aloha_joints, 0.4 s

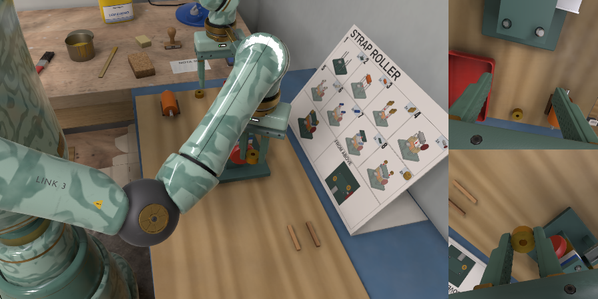R joints 58 13 -40 83 149 165 -93, 518 -129 171, 1 -1 -100, -86 50 -1, 25. L joints 82 27 -81 85 117 -114 4, 510 136 167, -1 0 -100, -100 1 1, 72. Torso joints 421. Base. Camera 330 -609 686, 19 69 -70, 97 -23 3
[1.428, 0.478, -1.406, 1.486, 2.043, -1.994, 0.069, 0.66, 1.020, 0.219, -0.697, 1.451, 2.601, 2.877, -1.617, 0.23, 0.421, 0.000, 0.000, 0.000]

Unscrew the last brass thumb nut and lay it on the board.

[1.454, 0.221, -1.428, 1.275, 2.024, -1.977, 0.108, 0.66, 0.899, 0.350, -0.605, 1.561, 2.576, 2.887, -0.795, 0.15, 0.421, 0.000, 0.000, 0.000]
